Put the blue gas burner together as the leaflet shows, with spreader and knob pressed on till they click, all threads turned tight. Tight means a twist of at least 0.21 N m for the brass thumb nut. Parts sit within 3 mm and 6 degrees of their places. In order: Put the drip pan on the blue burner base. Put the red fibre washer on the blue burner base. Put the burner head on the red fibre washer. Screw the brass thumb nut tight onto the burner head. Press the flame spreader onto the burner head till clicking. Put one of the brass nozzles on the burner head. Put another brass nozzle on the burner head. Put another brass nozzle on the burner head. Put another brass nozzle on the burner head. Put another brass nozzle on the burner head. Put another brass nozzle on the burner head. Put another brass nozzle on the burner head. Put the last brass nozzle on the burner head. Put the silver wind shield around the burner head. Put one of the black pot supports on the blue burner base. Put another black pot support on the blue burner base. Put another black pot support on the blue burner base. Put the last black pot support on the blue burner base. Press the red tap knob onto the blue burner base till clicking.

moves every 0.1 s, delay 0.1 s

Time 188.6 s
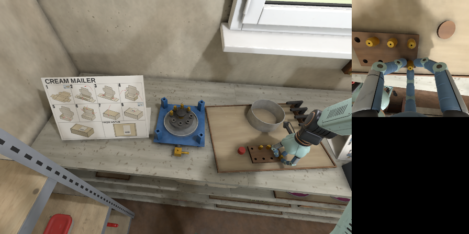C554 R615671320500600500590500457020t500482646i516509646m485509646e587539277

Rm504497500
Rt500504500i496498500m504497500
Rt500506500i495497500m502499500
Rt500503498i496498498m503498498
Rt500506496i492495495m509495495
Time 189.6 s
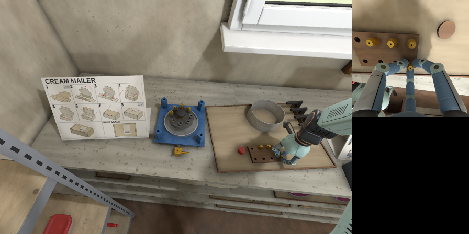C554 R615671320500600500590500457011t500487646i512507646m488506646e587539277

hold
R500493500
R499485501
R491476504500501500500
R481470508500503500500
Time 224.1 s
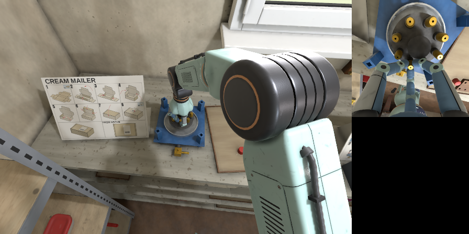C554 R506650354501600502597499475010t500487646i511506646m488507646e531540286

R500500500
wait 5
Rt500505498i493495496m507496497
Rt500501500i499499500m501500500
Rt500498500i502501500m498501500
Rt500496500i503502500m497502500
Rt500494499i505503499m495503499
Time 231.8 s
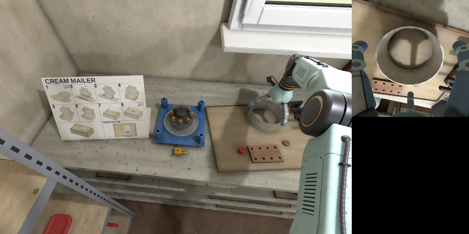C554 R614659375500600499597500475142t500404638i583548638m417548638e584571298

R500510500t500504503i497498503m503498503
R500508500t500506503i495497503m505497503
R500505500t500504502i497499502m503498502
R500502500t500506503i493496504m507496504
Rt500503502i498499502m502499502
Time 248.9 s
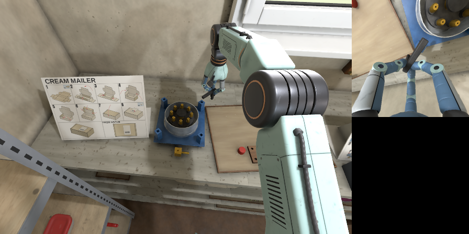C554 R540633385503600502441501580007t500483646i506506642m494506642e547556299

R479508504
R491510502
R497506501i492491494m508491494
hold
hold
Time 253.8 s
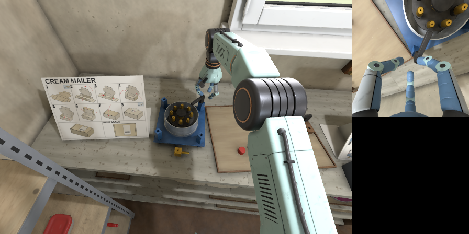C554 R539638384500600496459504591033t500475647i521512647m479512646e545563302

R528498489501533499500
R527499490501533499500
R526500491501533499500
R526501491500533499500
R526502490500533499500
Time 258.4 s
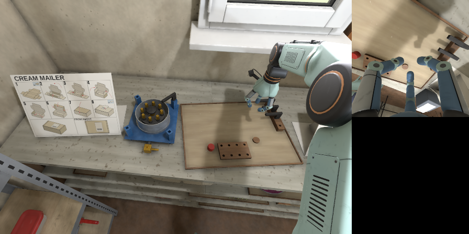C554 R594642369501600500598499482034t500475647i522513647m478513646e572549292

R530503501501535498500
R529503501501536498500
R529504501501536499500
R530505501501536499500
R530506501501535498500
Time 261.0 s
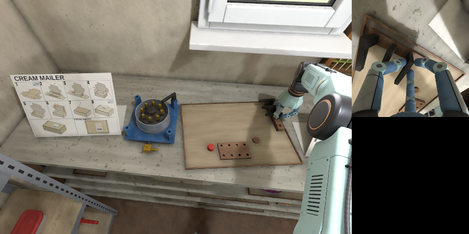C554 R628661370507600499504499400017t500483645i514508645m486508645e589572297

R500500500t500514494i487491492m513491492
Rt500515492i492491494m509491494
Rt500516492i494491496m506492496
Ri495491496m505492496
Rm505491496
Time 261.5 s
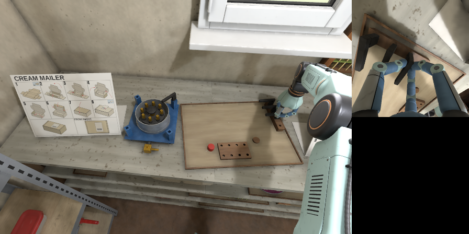C554 R628661370507600499503499400007t500484645i506507642m493506642e589572297

R500499500
R500492500t500516492i496489495m504490496
R499483499500499500500
R492471497500495500500
R482465494499489500500
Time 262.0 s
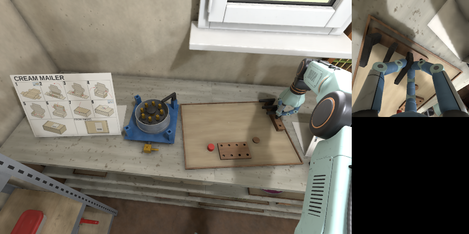C554 R626655370507600499507499400007t500483646i507506642m493506642e587566295

R465467490499480500500t500517491i497489496m503490496
R449472486498472501500
R440477484497467501500
R438482484497465501500i498489496m502489496
R439487486498464501500
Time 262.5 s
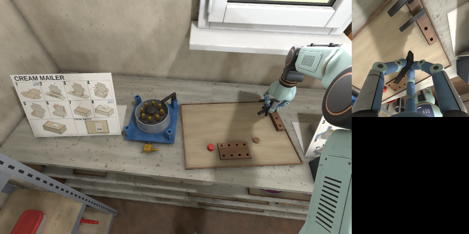C554 R603641363506600500550496414007t500483646i507505642m493505642e576547289

R441489487498464502500i499489497m501489497
R440490489497463502500t500515493i491493493m510493493
R441491491498464501500
R443493492498464501500
R443493492498463502500
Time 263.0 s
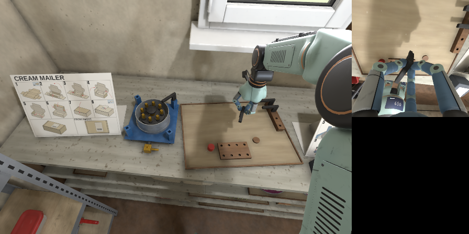C554 R570636357505600500594495466007t500483646i506506642m494506642e561533282

R443494493498463502500
R444494494498464501500
R444494494498464501500
R444495493499464501500
R445496493499464502500
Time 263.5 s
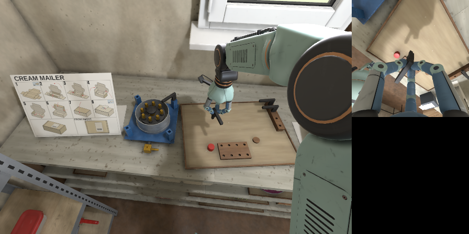C554 R539633354504600500594496535007t500483646i506506642m494506642e548530279

R445496494498464502500
R443496494499463501500
R443496495499464501500
R443497494499464501500
R442497495499464501500
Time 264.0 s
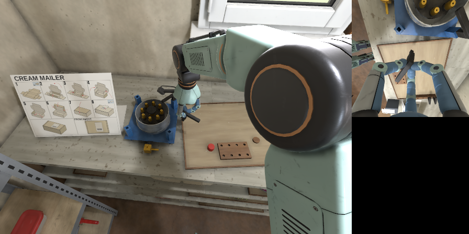C554 R508631351503600500549499587007t500483646i506506642m494506642e535530278

R441497496500464501500
R439498497500463502500
R438499498499464502500
R436501500500465501500
R437503502500467501500
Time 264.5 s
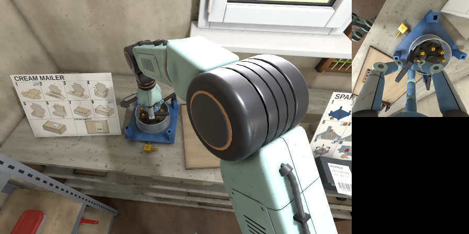C554 R471630350501600500475500597007t500483646i506506642m494506642e515541281

R441505503500470501500
R452508503500476501500
R464511503501482501500
R479513502501489501500
R491512501
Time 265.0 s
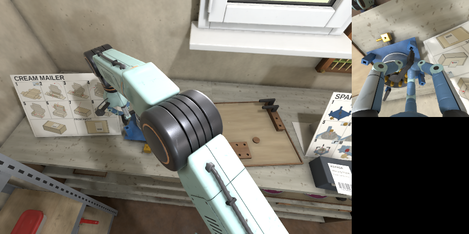C554 R448634351500600501440500580007t500483646i506506642m494506642e502557284

R498507501
R500502500
hold
hold
hold
R500500499500500497500
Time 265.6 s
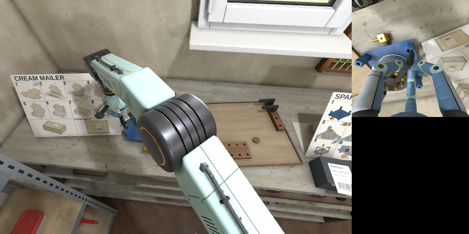C554 R446637351499600501438499579007t500483646i506506642m494506642e501560285

R500500498501500493500
R500500498501500492500
R500499498501500493500
R501499499501501495500
hold
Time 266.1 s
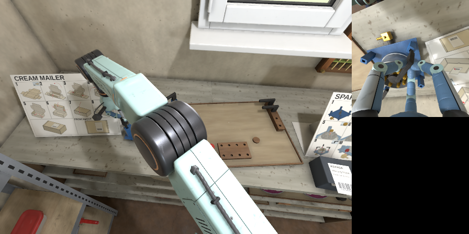C554 R447637351510600502439504579007t500483646i506506642m494506642e497564285

hold
hold
hold
R500501500
R500502500500499500500
R500503500
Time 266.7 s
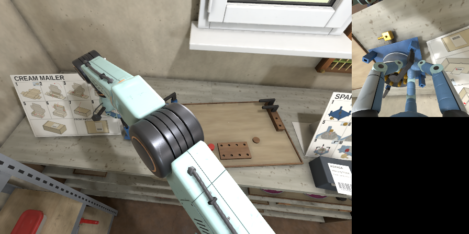C554 R447637351511599502439505579007t500483646i506506642m494506642e496565285

R500504500
R500505500
R500505500
R500504500
R500504500
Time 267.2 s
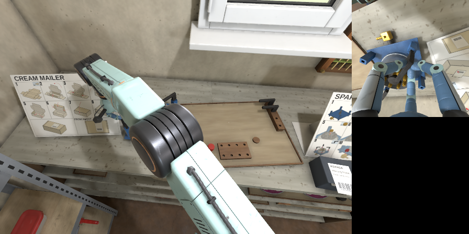C554 R447640351511599502439505579007t500483646i506506642m494506642e496566285

R500504500
R500505500
R500505500
R500504500
R500504500
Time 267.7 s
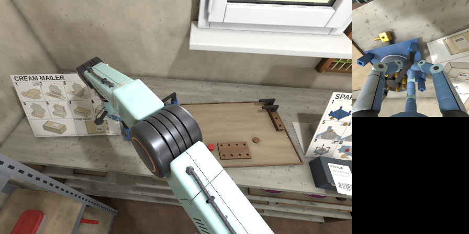C554 R447643351511599502439505579007t500483646i506506642m494506642e496567285

R500505500
R501505500
R501504500
R500503500
hold
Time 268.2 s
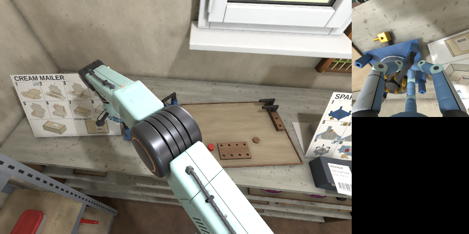C554 R447645351511599502439505579006t500483646i506506642m494506642e496567286

hold
R500500500
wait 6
Rm508492494
Rt500510495i495494496m505494496
Rt500503499i499498499m501498499
Rt500499500i503501500m497501500
Rt500497500i504502500m496502500
Rt500495500i507503501m493503501
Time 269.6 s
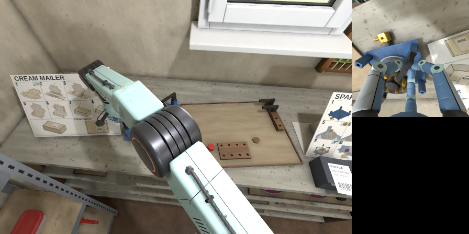C554 R447645351511599502439505579010t500482646i507507642m493507642e496567286

Rt500494500i511504503m489504503
Ri510503504m490503504
Rt500498500i508502503m492502503
R500498500m496501502
R500493500i502501501
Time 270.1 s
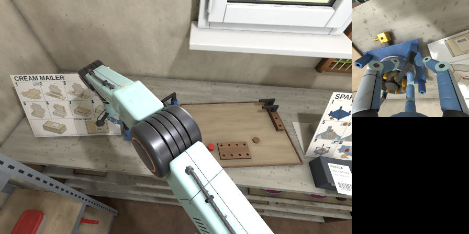C554 R447645351511599502439505579030t500476646i519511646m481511646e496568285

R503487501
R517483504500501500500
R533483507500503500500t500499500i501501500m499501500
R549487510501504500500
R559492512502505500500
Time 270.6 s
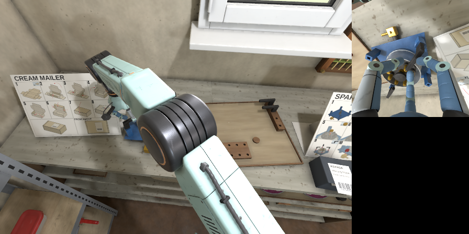C554 R460637354511599503442504581033t500475646i521512646m479512646e504555285

R562496512502506501500
R563498512502506501500
R563500513502506500500
R562500513502506500500
R563501513502507500500
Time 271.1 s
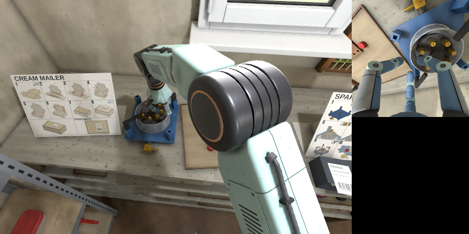C554 R492637360510599505450500587034t500475646i521512646m479512646e520543285

R563502512502507500500
R563502512502507500500
R564502513502507500500
R562502513503507501500
R563503512503507501500
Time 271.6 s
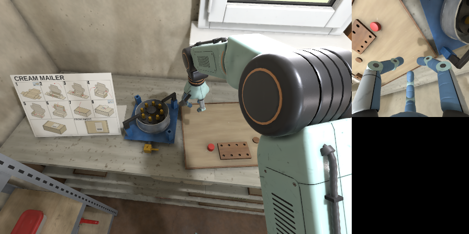C554 R527638366510599508462496592034t500475646i521512646m479512646e537538286

R564503512502507500500
R562503512502507500500
R562503512503507501500
R563503513503507501500
R563503513502507500500
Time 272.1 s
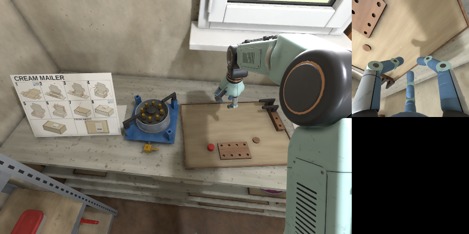C554 R565639373508599512476490597034t500475646i521512646m479512646e556540289

R564504512502507500500
R563505512503506501500
R563506512503506501500
R562508512502506501500
R562510512502506501500
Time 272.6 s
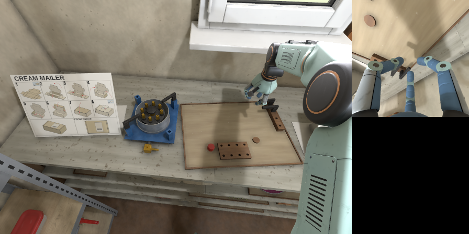C554 R596642379508599514487487598034t500475646i521512646m479512646e570548292

R559512511502506500500
R553514510502505500500
R542517508502504500500
R531518506502503500500
R517517504
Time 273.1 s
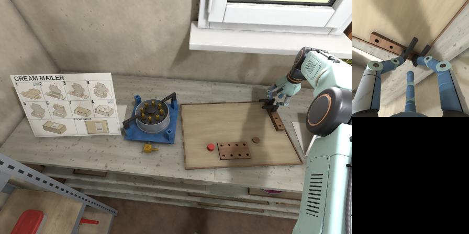C554 R624650384508598516497484599034t500475646i521512646m479512646e585567297

R506514502
R501508500
hold
hold
hold
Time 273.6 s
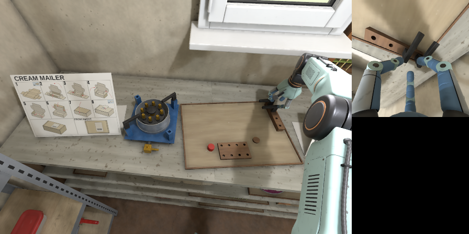C554 R628655385508598517498483599034t500475646i521512646m479512646e588574298

hold
R498504501500500498500
R497509501500500496500
R497513501499500496500
R498513500499500497500t500504500i497498500m504498500
R500511500
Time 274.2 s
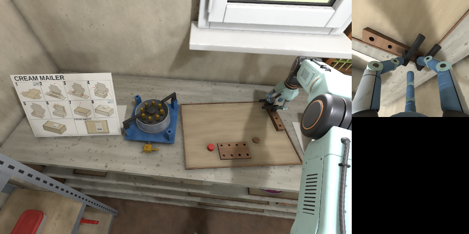C554 R627658385512598516497484599034t500475646i521512646m479512646e587574298

R500507500t500504500i497498500m504498500
Rt500501499i498499499m502499499
R500501500t500507497i492495496m508495496
Rt500510496i488493494m512493494
Rt500513495i484491492m516491492
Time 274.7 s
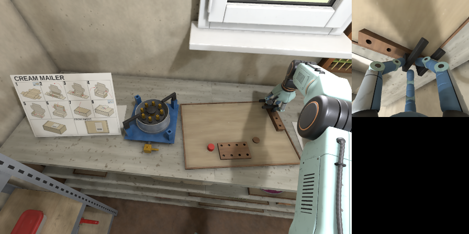C554 R627661385514598516497484599019t500481645i515509644m486508644e586575299

Rt500513495i486492493m514491492
Rt500513494i491493495m509492494
Rt500515493i494492496m506491495
hold
Ri495491496
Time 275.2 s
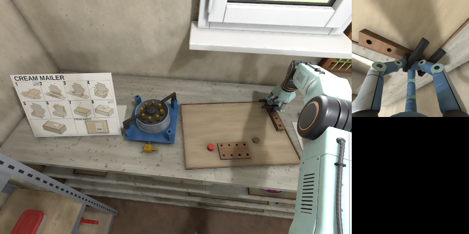C554 R627661385513598516497484599008t500483645i507506642m494507642e586575299

Rm505490495
hold
R500499501
R500493501i496490495m505490495
R499484500
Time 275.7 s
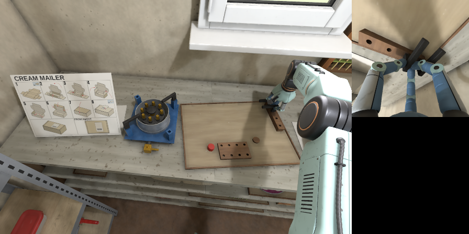C554 R627661385513598516497485599008t500482645i507506642m493506642e586576299

R492473498501502500500m504489495
R482468495500504501500
R465469490499506502500t500517491i497490496m503490496
R450475485499509502500
R443480482499511502500
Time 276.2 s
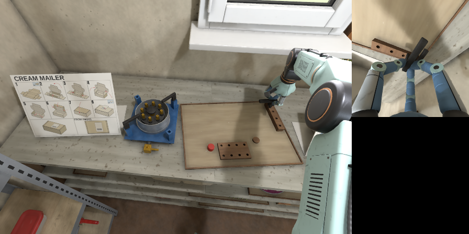C554 R612646381513598515506484599007t500482646i507505642m494505642e578557294

R440484482498512503500i498491497m502490497
R439487482498512504500
R439489482498513503500
R439490481497513503500
R438491481497513503500i499491497m500490497
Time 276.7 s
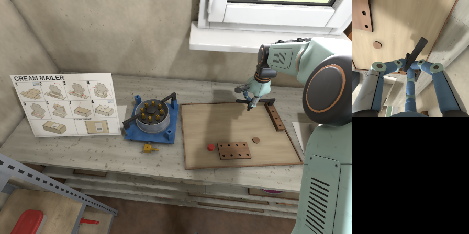C554 R579639371511599509530488595007t500482646i507504642m494504642e562540288

R439492482498514503500
R439493482498514503500
R438493481497514503500
R438494481497514503500
R439494482498513503500i500490498m499490498
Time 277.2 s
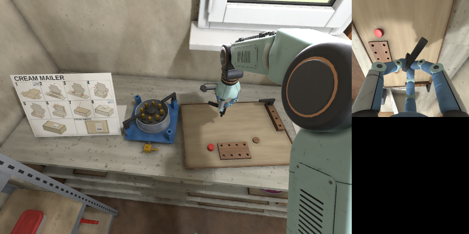C554 R545635361509600503554493584007t500482646i507504642m493504642e548533283

R439495481497513502500
R438495481497513502500
R439496482498512502500
R441497482498511501500
R445499483498510501500
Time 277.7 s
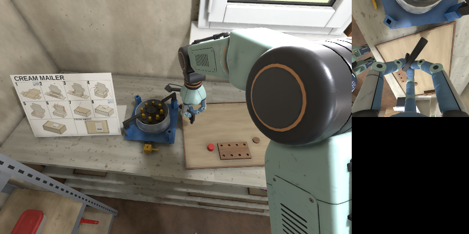C554 R511633351506600497572497569007t500482646i507504643m493504642e534532280

R454502486498508501500
R464505489498506501500
R479508493499504501500
R490509497
R497507499
